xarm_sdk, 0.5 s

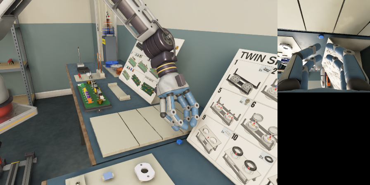R 422 -658 63, -37 -43 -82, 77 -64 -2, 13, tips 18 -15 146, 18 14 146, -18 14 146, -18 -13 146. Base. Camera -45 -692 339, 87 32 -37, 35 -94 0
arm.set_servo_cartesian([422.4, -657.8, 63.0, -178.9, 34.4, 51.1])
arm.set_gripper_position(88)
arm.move_thumb(18.1, -14.7, 145.9)
arm.move_index(18.4, 14.3, 146.2)
arm.move_middle(-18.4, 13.6, 145.8)
arm.move_ring(-18.4, -13.3, 145.8)
base.move(0.0, 0.0, 0.0)

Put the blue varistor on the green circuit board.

arm.set_servo_cartesian([415.0, -659.4, 63.9, -179.7, 45.5, 65.5])
arm.set_gripper_position(165)
arm.move_thumb(18.1, -20.3, 146.5)
arm.move_index(18.4, 19.9, 147.0)
arm.move_middle(-18.4, 19.1, 146.6)
arm.move_ring(-18.4, -20.6, 146.7)
